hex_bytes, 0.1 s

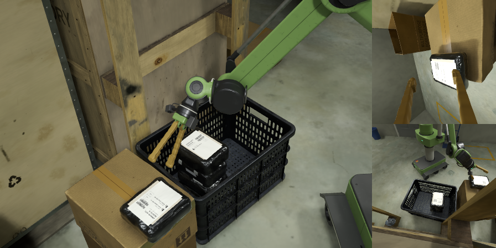R -134 1003 923, -50 62 -60, 40 78 48, 96. Camera 1614, -4 68 74, 100 6 0

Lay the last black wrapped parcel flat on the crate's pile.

7EA7E582080C7F97FB000
